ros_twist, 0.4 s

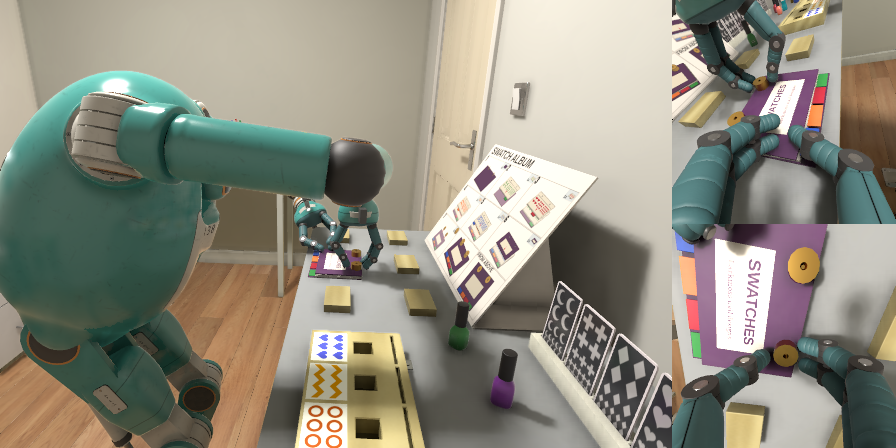R 458 -14 31, -1 -2 -100, 100 4 -1, 27, tips 0 -22 145, 12 21 147, -12 22 147. L 399 99 28, 27 -86 -43, -92 -11 -36, 7, tips 0 13 145, 12 -12 146, -12 -12 147. Base. Camera 294 -836 388, 13 94 -31, 99 -13 3

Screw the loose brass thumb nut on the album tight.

right_twist: {linear: {x: 0.002, y: -0.003, z: -0.001}, angular: {x: 0.03, y: 0.03, z: 2.09}}
right_gripper: {position: 0.019}
right_thumb: {thumb_x: 0.000, thumb_y: 0.010, thumb_z: 0.000}
right_index: {index_x: 0.000, index_y: -0.011, index_z: 0.000}
right_middle: {middle_x: 0.000, middle_y: -0.011, middle_z: 0.000}
left_twist: {linear: {x: 0.000, y: 0.000, z: 0.000}, angular: {x: 0.00, y: 0.00, z: 0.00}}
left_gripper: {position: 0.015}
left_thumb: {thumb_x: 0.000, thumb_y: 0.000, thumb_z: 0.000}
left_index: {index_x: 0.000, index_y: 0.000, index_z: 0.000}
left_middle: {middle_x: 0.000, middle_y: 0.000, middle_z: 0.000}
cmd_vel: {linear: {x: 0.000, y: 0.000}, angular: {z: 0.000}}
